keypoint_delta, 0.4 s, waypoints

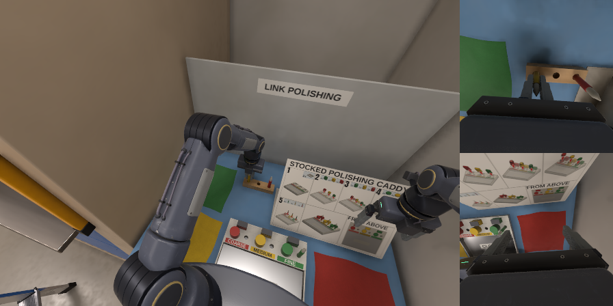R 430 534 207, 0 100 1, 95 0 -32, 110. L 92 720 527, 0 100 0, 95 0 -32, 13. Base. Camera 786, 0 73 69, 100 0 0

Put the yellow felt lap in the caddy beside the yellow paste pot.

R500500500 L500438490488500505512500496
